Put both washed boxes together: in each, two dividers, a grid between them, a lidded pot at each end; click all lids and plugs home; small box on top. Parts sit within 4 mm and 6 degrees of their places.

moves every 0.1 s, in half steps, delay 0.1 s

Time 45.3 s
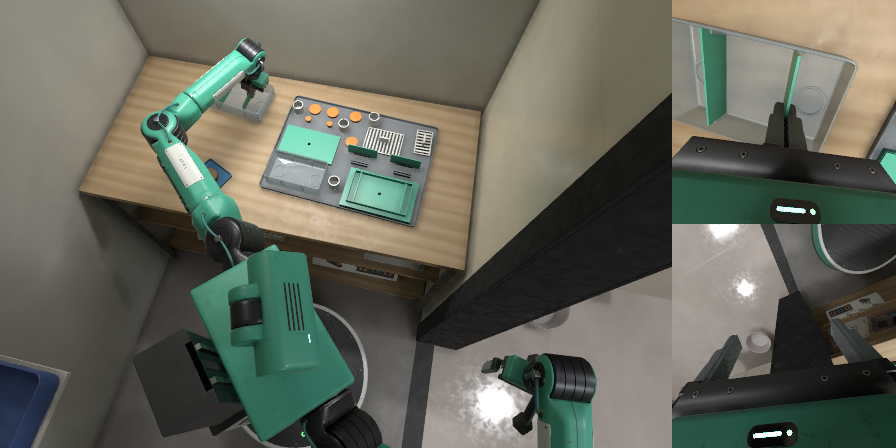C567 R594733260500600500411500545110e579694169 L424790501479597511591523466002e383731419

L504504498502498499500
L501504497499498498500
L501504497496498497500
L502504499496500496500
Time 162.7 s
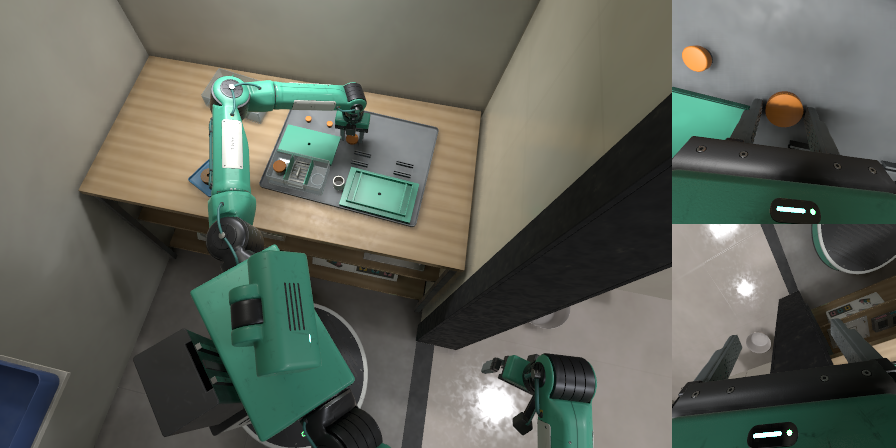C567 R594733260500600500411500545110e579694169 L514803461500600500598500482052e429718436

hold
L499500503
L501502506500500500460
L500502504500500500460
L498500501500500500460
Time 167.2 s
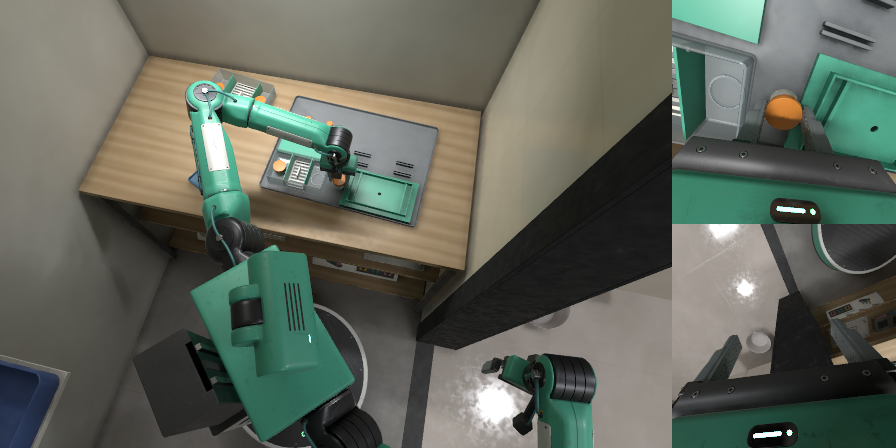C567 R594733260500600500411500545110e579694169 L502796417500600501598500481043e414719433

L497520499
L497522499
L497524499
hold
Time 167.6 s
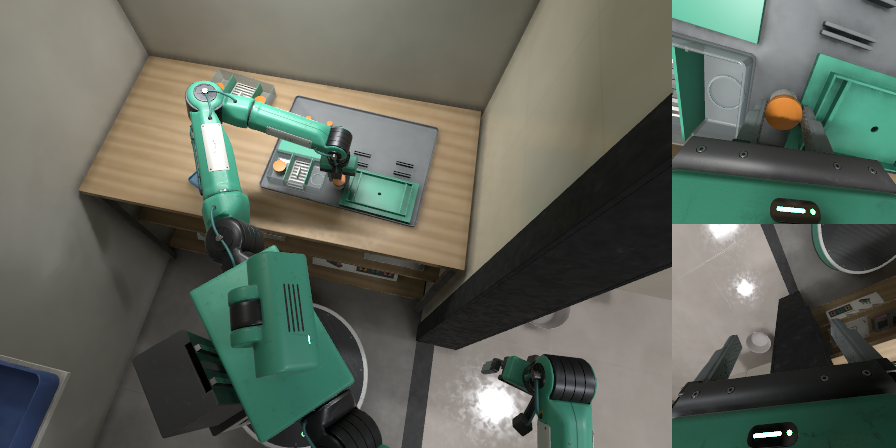C567 R594733260500600500411500545110e579694169 L502796417500600501598500481043e414719433

hold
hold
L497504499
L497486499
L497454499
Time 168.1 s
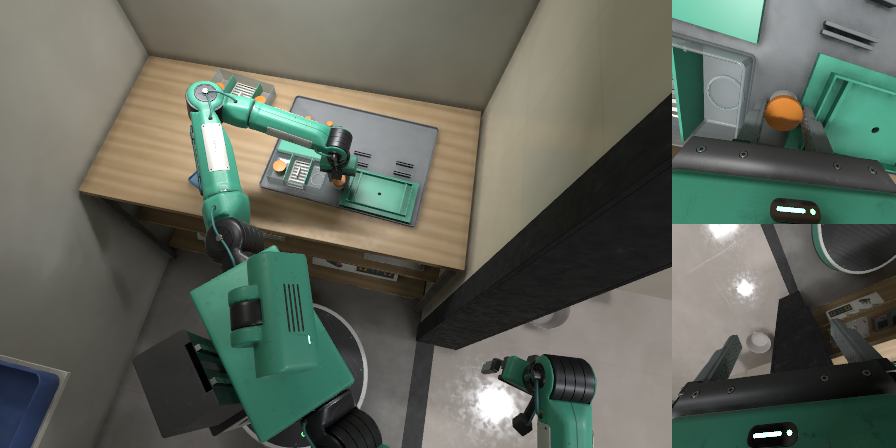C567 R594733260500600500411500545110e579694169 L502796417500600501598500481043e414719433

L497426499
L497426499
L499442498
L499468498
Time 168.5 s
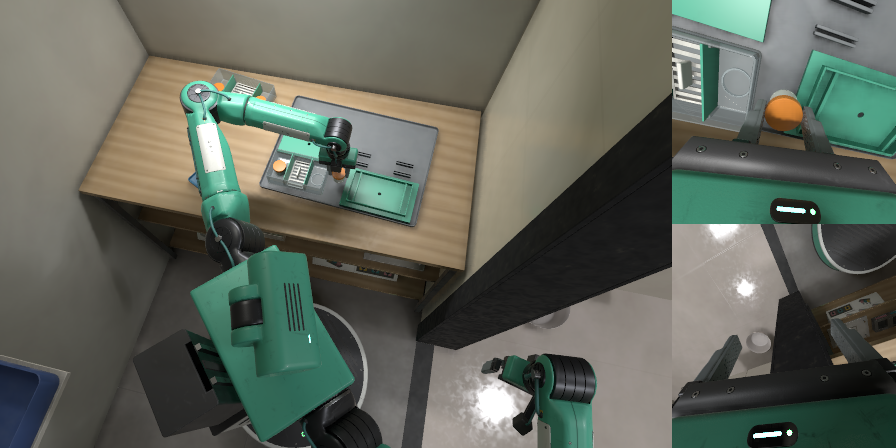C567 R594733260500600500411500545110e579694169 L502782417500600501598500481043e411717432

hold
hold
hold
L489498501500526500500
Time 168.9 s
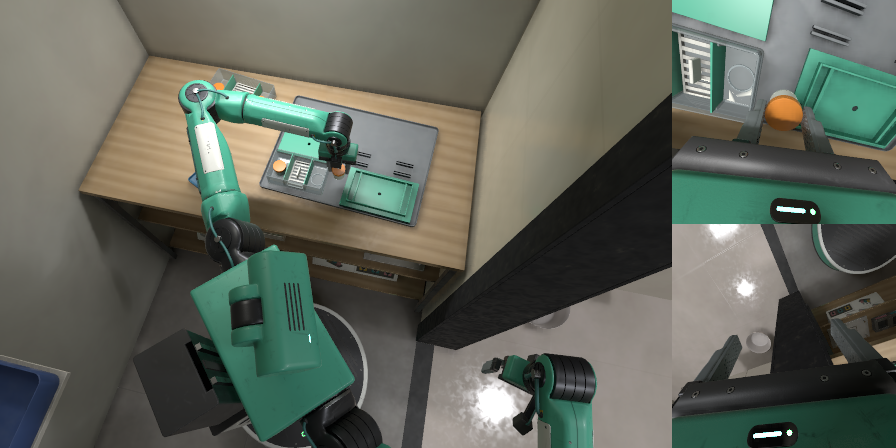C567 R594733260500600500411500545110e579694169 L502780417500600501598500481043e411717432

L479496504500554500500e479504493
L473498504500564500500e469508491
L473500504500564500500e475508490
L473502504500564500500
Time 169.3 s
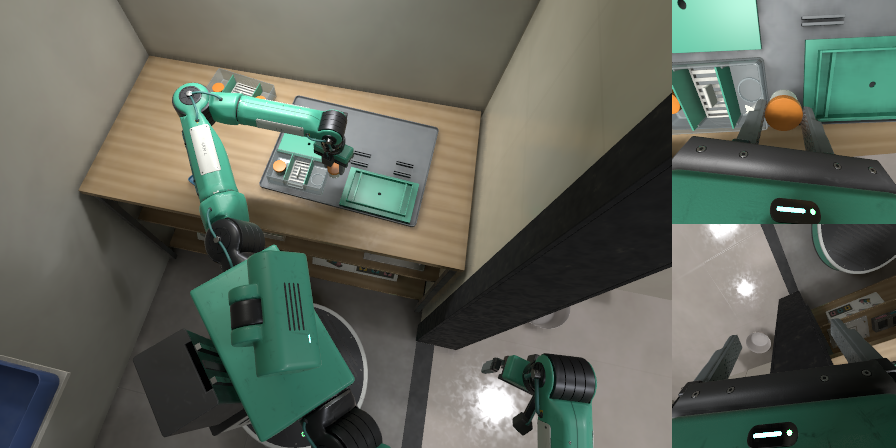C567 R594733260500600500411500545110e579694169 L498779418501600500581500441043e406719430

L475500503500564500500
L475502503501564502500
L475502503501564502500
L473504504500564500500
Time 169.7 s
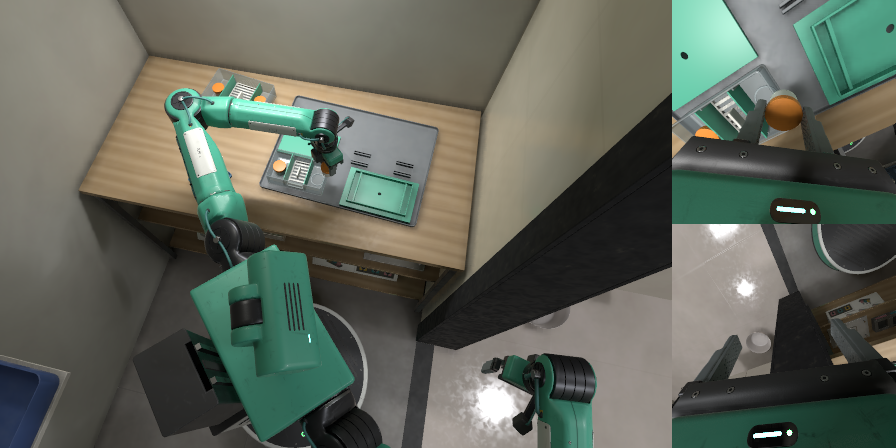C567 R594733260500600500411500545110e579694169 L492779419500600500544500410043e400722428

L473502504500564500500
L473502504500564500500
L475504503500564500500
L477508503500562500500
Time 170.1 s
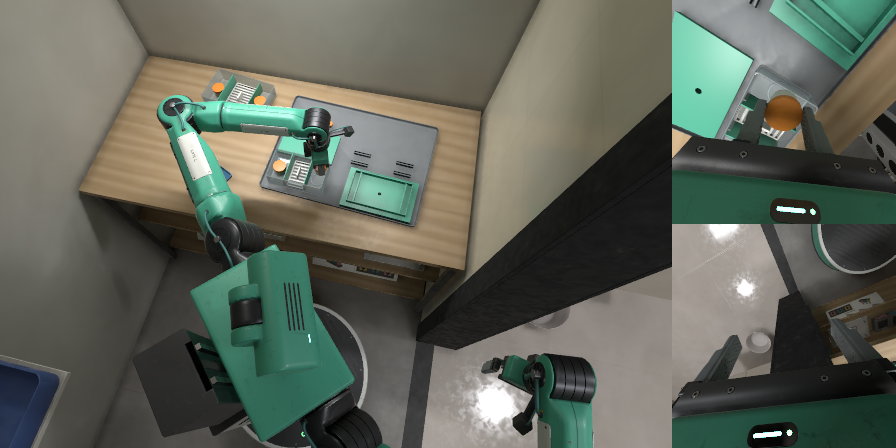C567 R594733260500600500411500545110e579694169 L488779420501600500503500400043e396724426

L479510502501552502500
L485508501500532500500
L494504501500512500500
hold
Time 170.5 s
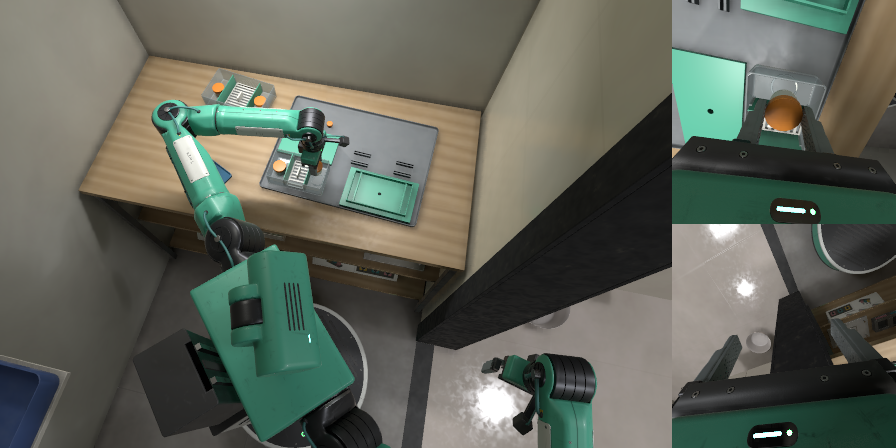C567 R594733260500600500411500545110e579694169 L484781421500600500472500404043e391726424

L499500498
L499502498
L499516498
L499532498
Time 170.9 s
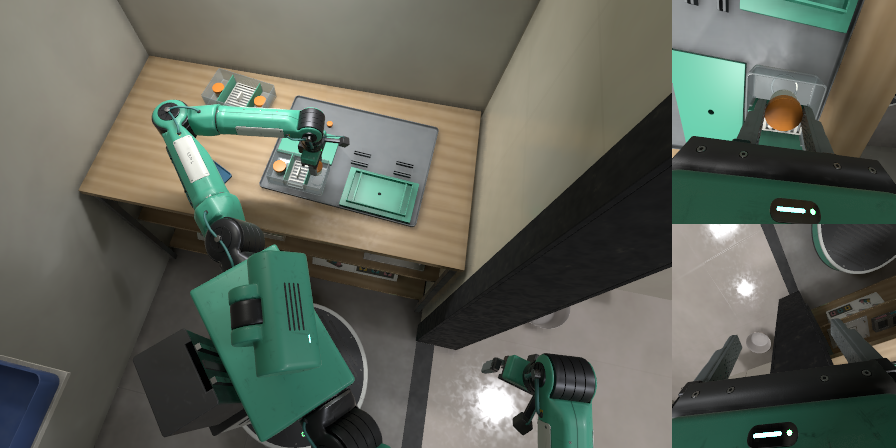C567 R594733260500600500411500545110e579694169 L484782421500600500472500404043e392726424

L499544498
L499548498
L499544498
L499534498
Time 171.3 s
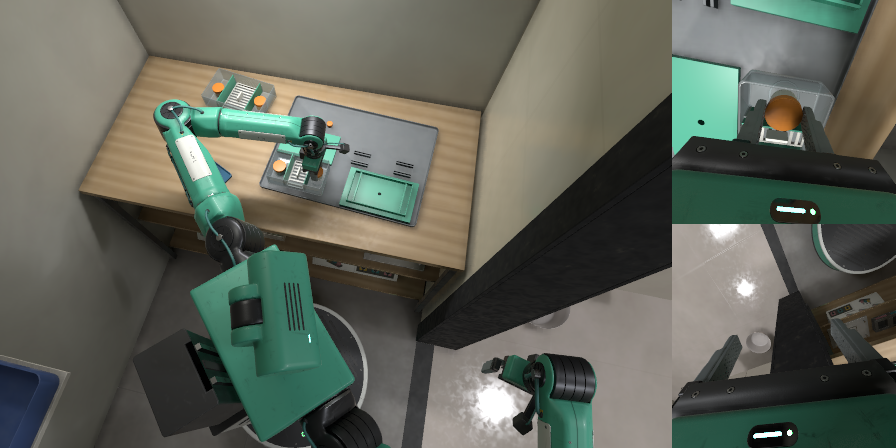C567 R594733260500600500411500545110e579694169 L484791421500600500472499404043e392726424

L499524498
L497516499
L497508499
hold
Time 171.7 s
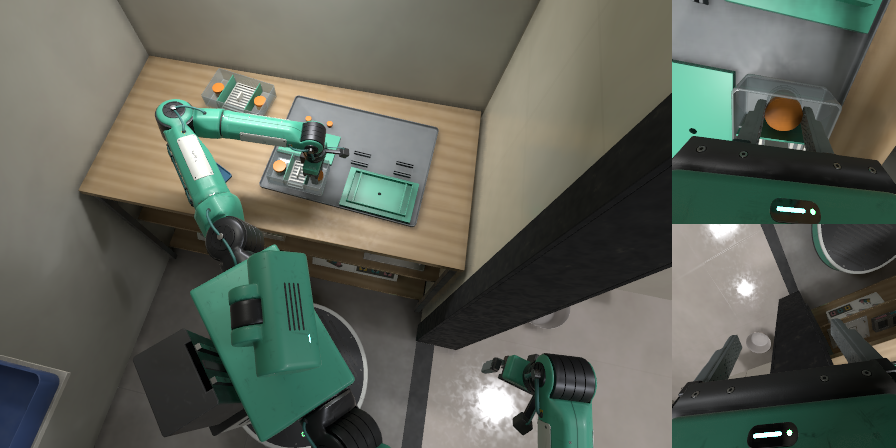C567 R594733260500600500411500545110e579694169 L484795421500600500472500404043e393727425

hold
L499502498500498500510
L499502498500498500508
hold
hold
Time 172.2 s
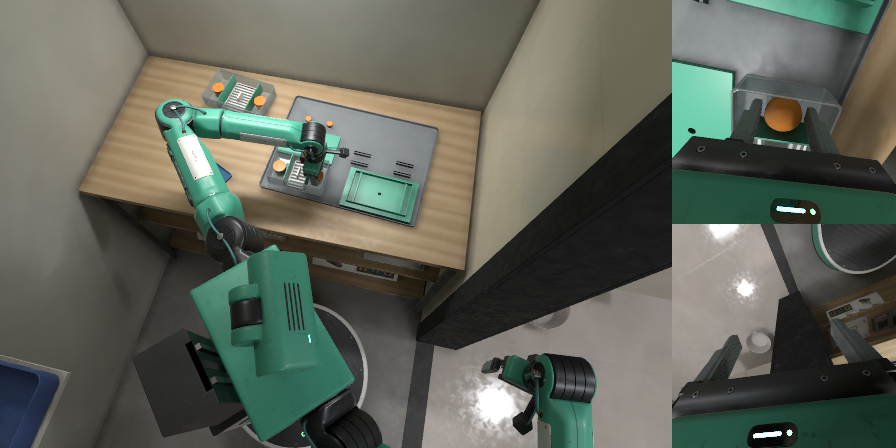C567 R594733260500600500411500545110e579694169 L484795421500600500473500404051e393727425

L499486498
L499460498
L515448499
L547454499500502500500
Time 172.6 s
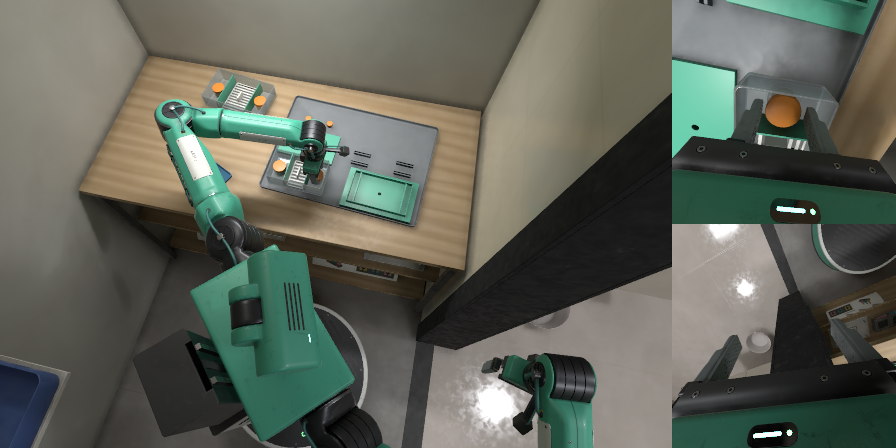C567 R594733260500600500411500545110e579694169 L485790420500600500473500404051e393726425

Re499500498 L575468498500502500465e579456539
L593484499
L597492499
L597504497
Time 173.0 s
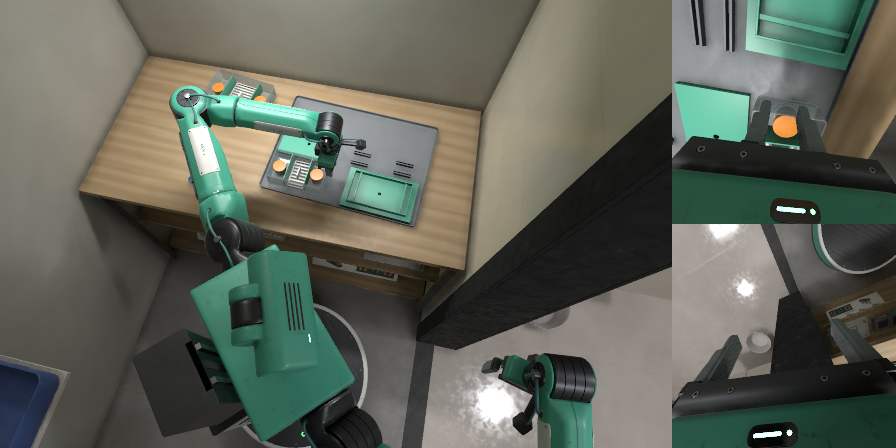C567 R594733260500600500411500545110e579694169 L502784420500600500472500404016e413716433

L597508499
L597510499e607472514
L598512496501502497500e606476508
L595516498e599484502
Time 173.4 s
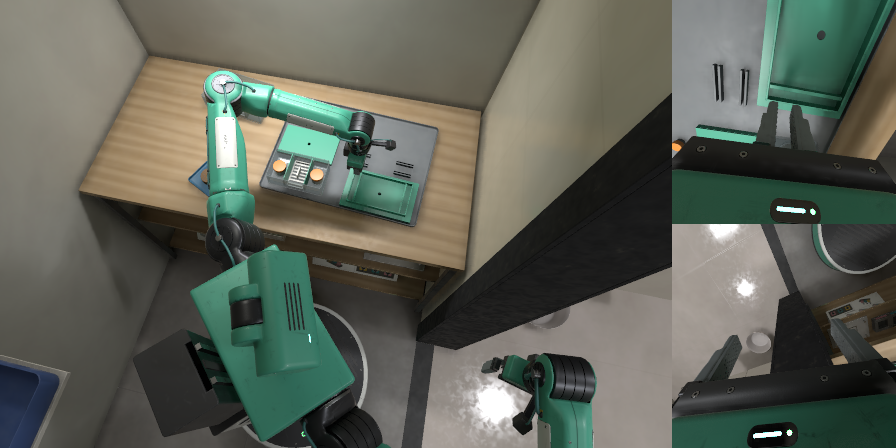C567 R594733260500600500411500545110e579694169 L520785420499600500472499404016e431711436

L580518498
L562520498
L538516499
L515508499
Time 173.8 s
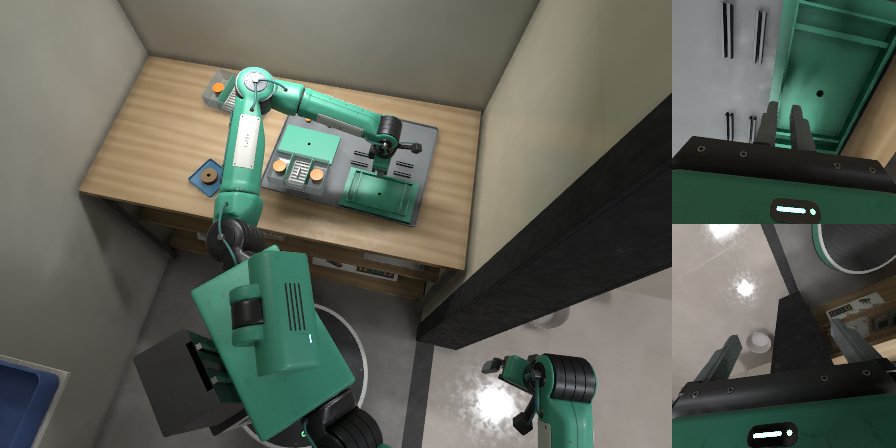C567 R594733260500600500411500545110e579694169 L538789420500600500471500404016e450709435

hold
L497500499500502500500
hold
L497502499500500500500
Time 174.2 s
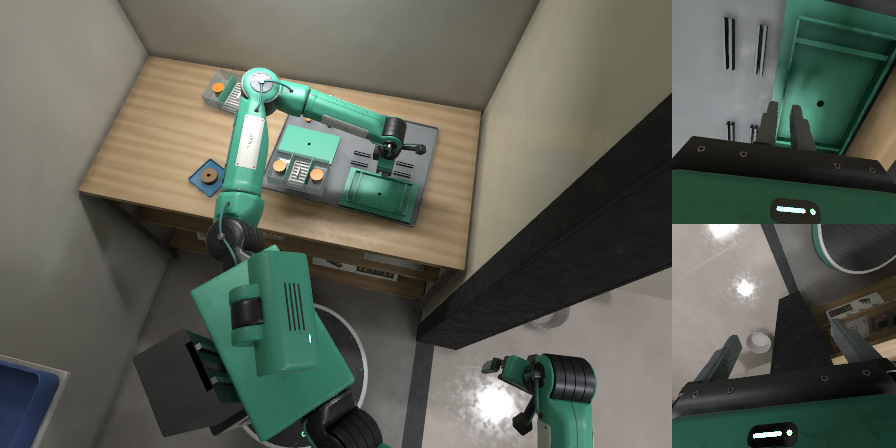C567 R594733260500600500411500545110e579694169 L540790420500600500471500404016e452710435

hold
L497504499
L498520501
L498538501
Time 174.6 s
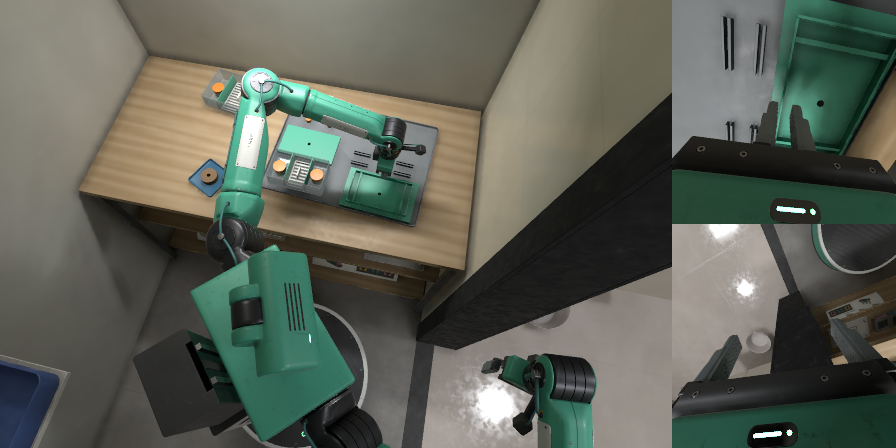C567 R594733260500600500411500545110e579694169 L540791419500600500471500404016e452710435

L498544501
L500536500
L497522499
L497508499
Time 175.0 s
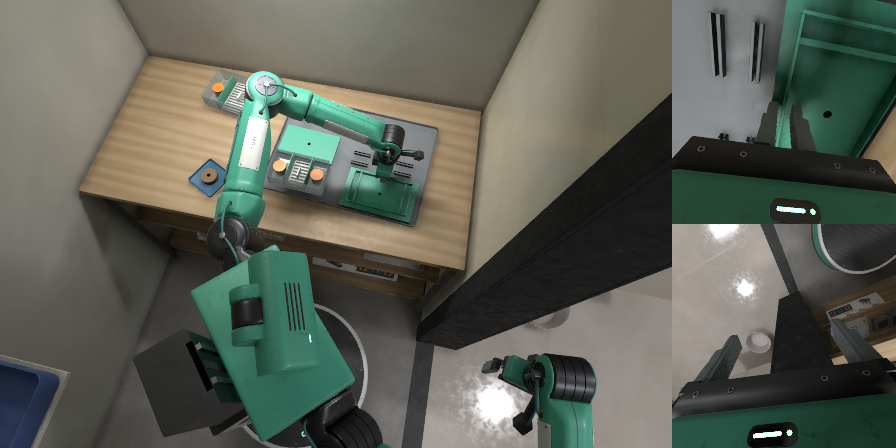C567 R594733260500600500411500545110e579694169 L540799420500600500471500404016e453714436

hold
hold
L500500500500500500484
hold
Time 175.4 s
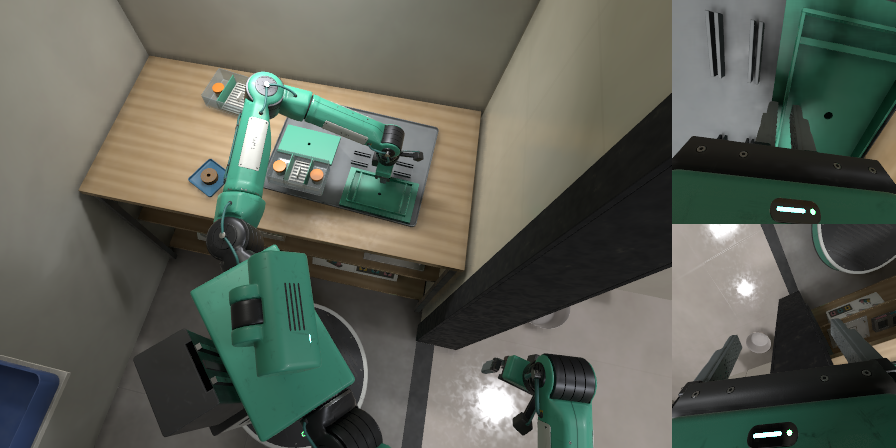C567 R594733260500600500411500545110e579694169 L540799420500600500471500404015e453714436

hold
hold
L497492499
L497476499
L499456498e495480498
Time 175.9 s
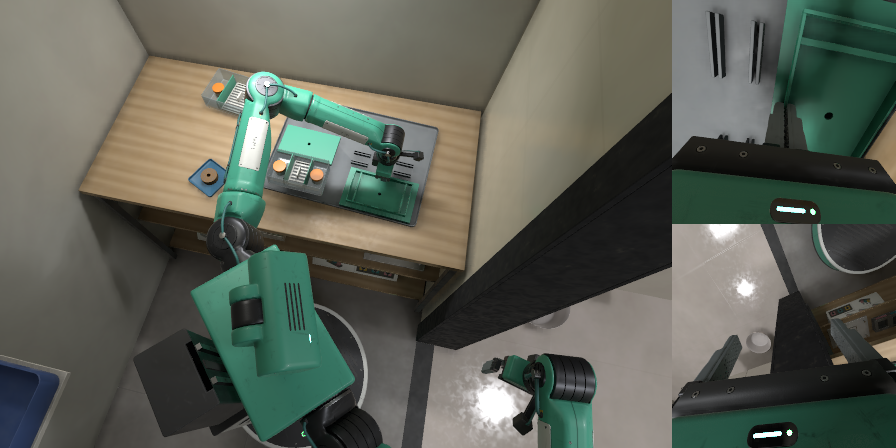C567 R594733260500600500411500545110e579694169 L540798420500600500471500404002e453713436

L499436498e494470496
L499432498
L497442499
L497462499
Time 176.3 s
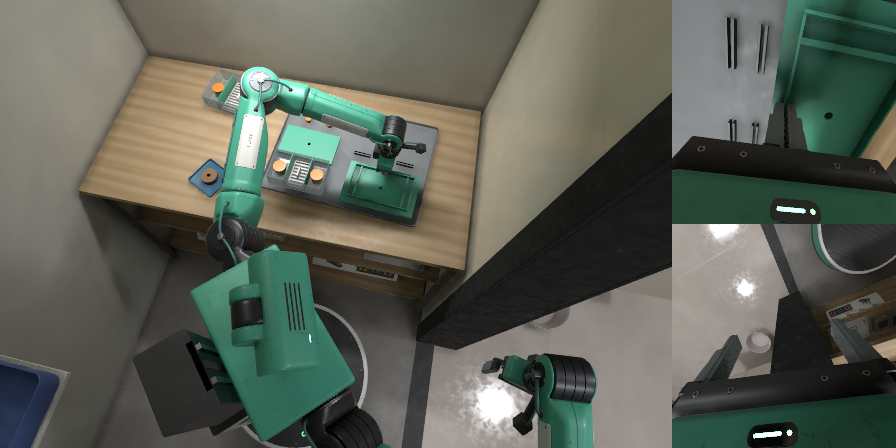C567 R594733260500600500411500545110e579694169 L540785420500600500471500404002e451708435

L497484499
hold
hold
L478488515
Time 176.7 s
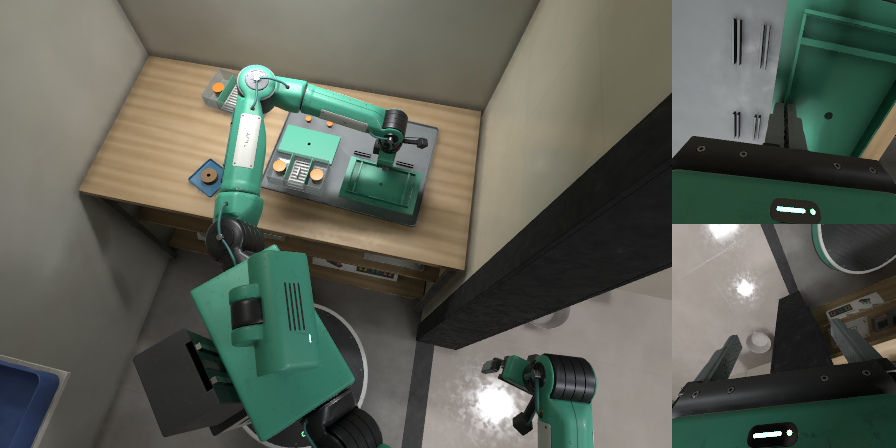C567 R594733260500600500411500545110e579694169 L540782420500600500471500404002e450707435

L454478534
L429478551
L418484559
L411486564498502501500e411514495
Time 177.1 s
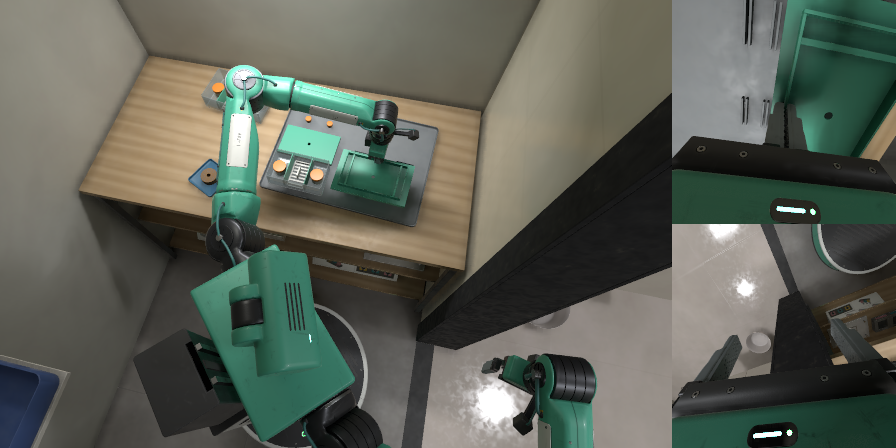C567 R594733260500600500411500545110e579694169 L531779427500600500471500404002e440708436

L409488565e411516491
L411490564500502500500e416522488
L412492566
L412492566
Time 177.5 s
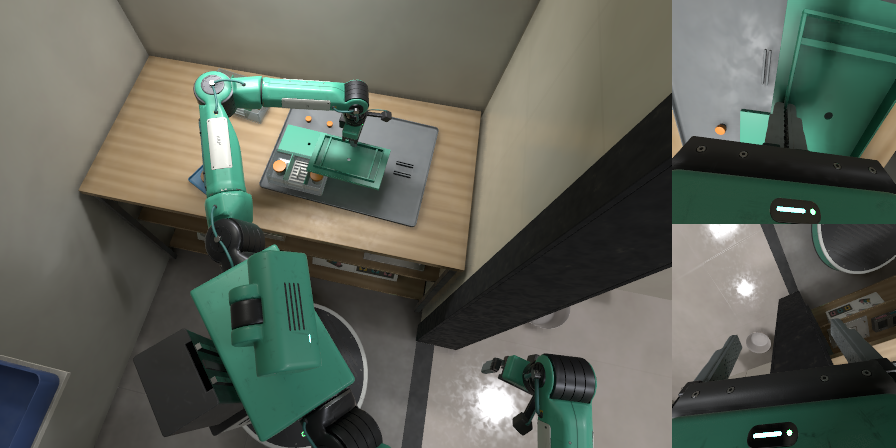C567 R594733260500600500411500545110e579694169 L510776443501600499469500405002e416714433

L412494566501502502500
L411494564
L409494565500502500500
L410496567
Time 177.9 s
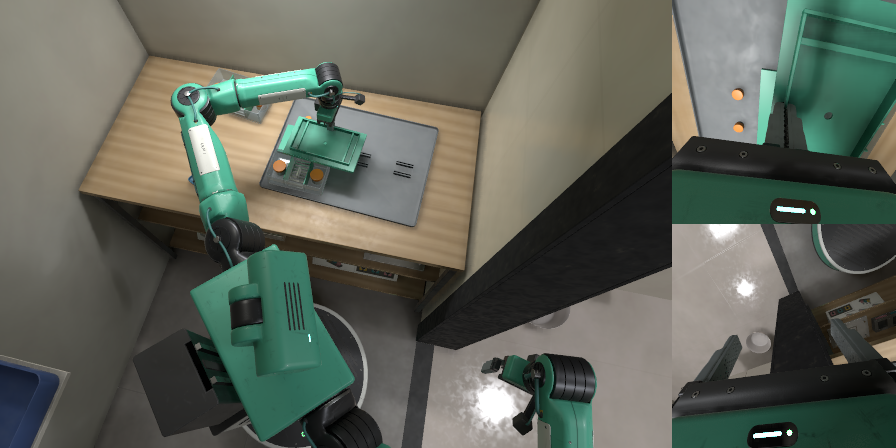C567 R594733260500600500411500545110e579694169 L491774457500600500468500405002e401721429

L410498567
L410498567501502502500
L411498564
L409498565
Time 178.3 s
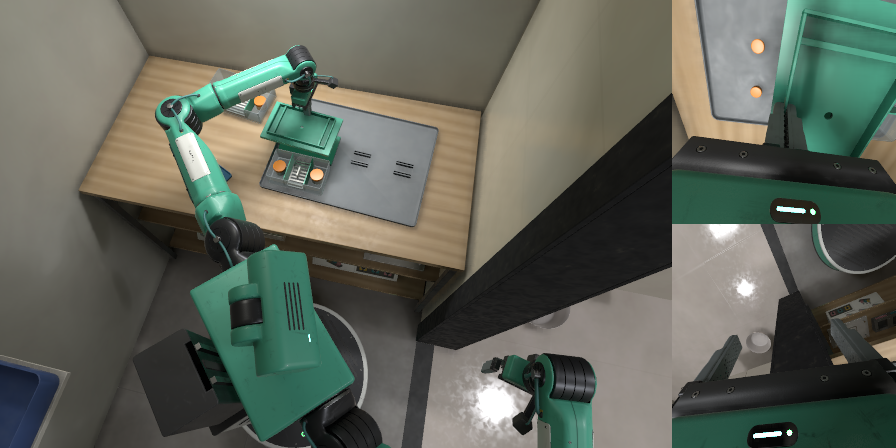C567 R594733260500600500411500545110e579694169 L472774472500600500466500406002e392726424

L414500565500502500500
L410502567e486514489
L409502565e491514491
L411502564501502502500e493508495
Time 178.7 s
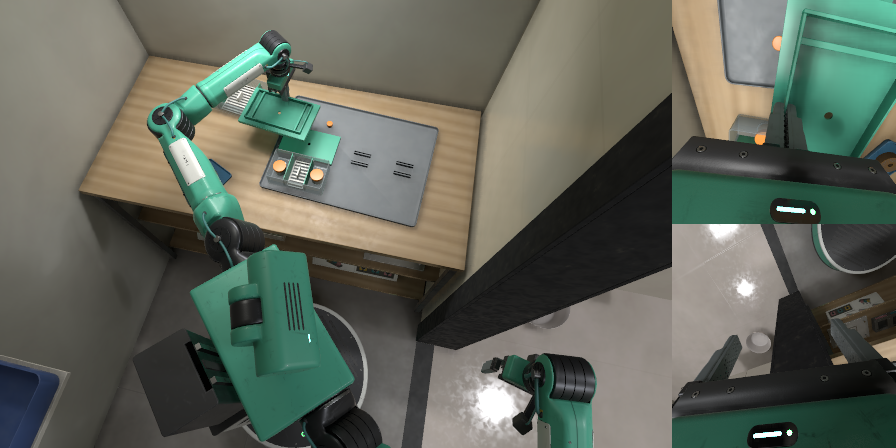C567 R594733260500600500411500545110e579694169 L456774485501600499465500406002e388728422

L412504566e502502499
L414508565
L418510561500502500500
L433514549
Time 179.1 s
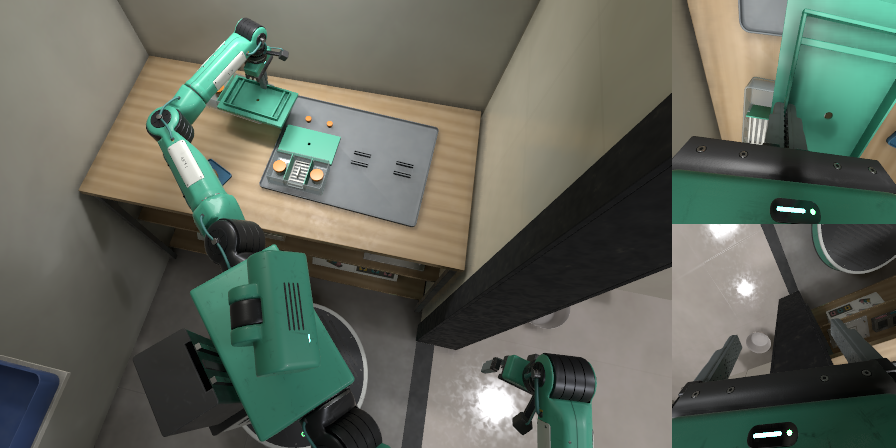C567 R594733260500600500411500545110e579694169 L435775501500600499464499407002e388729422

L452514535
L476508519
L494502505
hold
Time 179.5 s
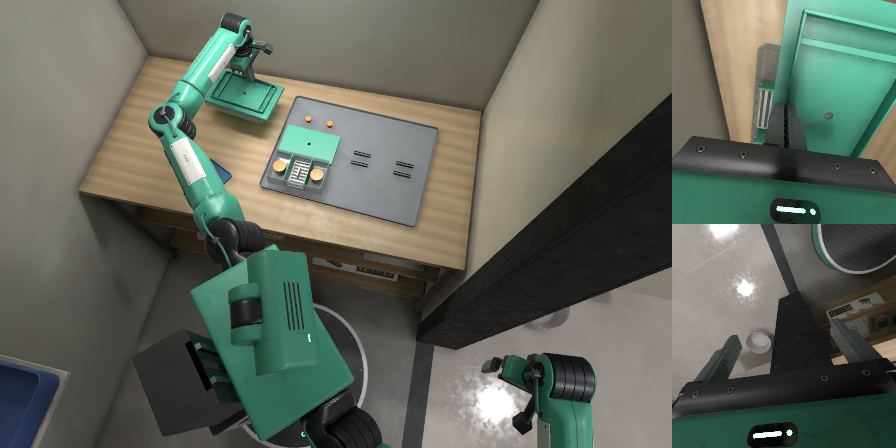C567 R594733260500600500411500545110e579694169 L426778508500600499463499407002e390728423

hold
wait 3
L501498497
hold
hold
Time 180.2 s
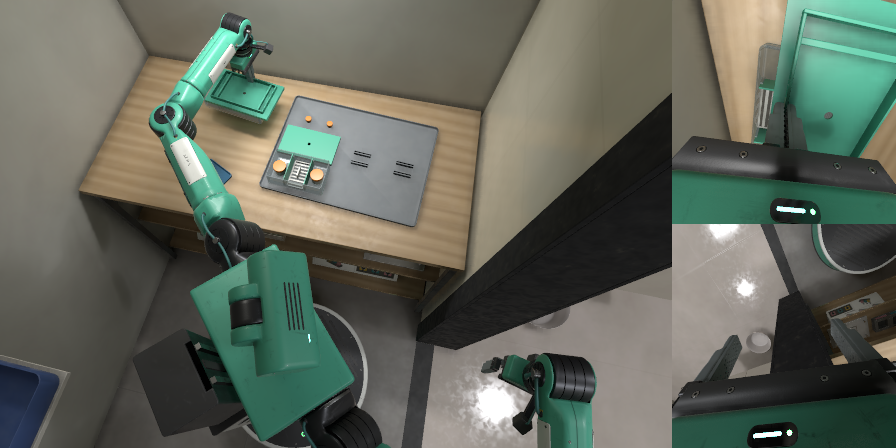C567 R594733260500600500411500545110e579694169 L426778508500600499463500407002e390728423

hold
L488502508503500501500
L475506521
L467510532504500500500
